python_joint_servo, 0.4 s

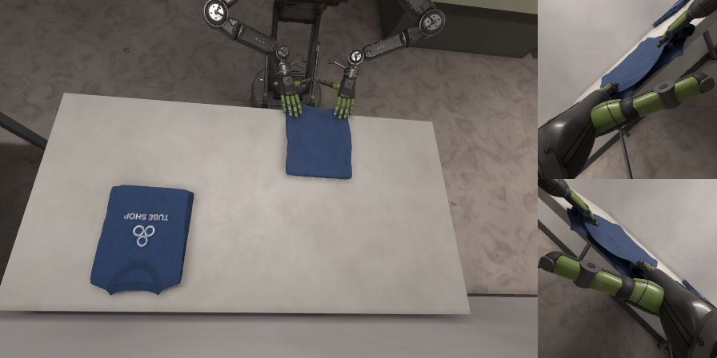R joints 57 41 -101 112 -13 -60 95, 477 -84 759, 38 11 -92, 89 24 39, 96, tips 123 3 33, 27 144 96, 4 153 102, -18 146 97, -39 125 83. L joints 66 46 -111 114 -14 -58 103, 477 130 762, 38 -8 -92, -89 23 -39, 96, tips 123 -4 33, 27 -142 98, 5 -152 103, -18 -145 97, -38 -125 83. Torso joints 384. Base. Camera 1150 -282 1740, -31 9 -95, 0 100 10
right.servo_j([0.998, 0.711, -1.764, 1.958, -0.223, -1.042, 1.664])
right.gripper.move(0.096)
right.move_thumb(0.123, 0.003, 0.033)
right.move_index(0.027, 0.144, 0.096)
right.move_middle(0.004, 0.153, 0.102)
right.move_ring(-0.018, 0.146, 0.097)
right.move_little(-0.039, 0.125, 0.083)
left.servo_j([1.149, 0.807, -1.945, 1.997, -0.241, -1.008, 1.790])
left.gripper.move(0.096)
left.move_thumb(0.123, -0.004, 0.033)
left.move_index(0.027, -0.142, 0.098)
left.move_middle(0.005, -0.152, 0.103)
left.move_ring(-0.018, -0.145, 0.097)
left.move_little(-0.038, -0.125, 0.083)
torso.move(0.384)
base.move(0.000, 0.000, 0.000)

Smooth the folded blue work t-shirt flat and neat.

right.servo_j([0.993, 0.722, -1.766, 1.964, -0.234, -1.034, 1.666])
right.move_index(0.027, 0.143, 0.097)
right.move_middle(0.004, 0.152, 0.104)
right.move_ring(-0.018, 0.145, 0.097)
right.move_little(-0.039, 0.125, 0.084)
left.servo_j([1.140, 0.799, -1.942, 2.005, -0.243, -1.033, 1.791])
left.move_thumb(0.123, -0.003, 0.032)
left.move_index(0.027, -0.141, 0.099)
left.move_middle(0.005, -0.150, 0.105)
left.move_ring(-0.018, -0.145, 0.098)
left.move_little(-0.038, -0.125, 0.084)
